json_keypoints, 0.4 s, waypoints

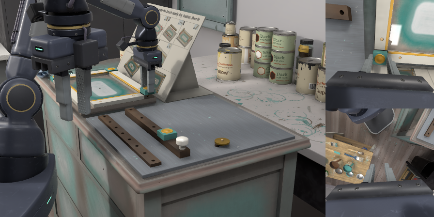R 353 -183 237, -1 0 -100, 50 86 -1, 26. L 342 515 56, 0 0 -100, -58 81 0, 37. Base. Camera 587 -814 480, -14 93 -35, 99 14 -1
{"right": {"points": [354.0, -183.1, 357.2, 341.7, -203.4, 237.3, 365.0, -163.5, 237.1]}, "left": {"points": [341.9, 514.7, 176.0, 325.2, 538.1, 56.1, 358.2, 492.0, 55.9]}, "base": [0.0, 0.0, 0.000]}

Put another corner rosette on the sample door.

{"right": {"points": [353.8, -183.3, 357.3, 341.4, -203.5, 237.4, 364.7, -163.6, 237.2]}, "left": {"points": [341.4, 515.1, 168.2, 335.4, 523.8, 48.3, 347.3, 507.2, 48.2]}, "base": [0.0, -0.1, 0.000]}
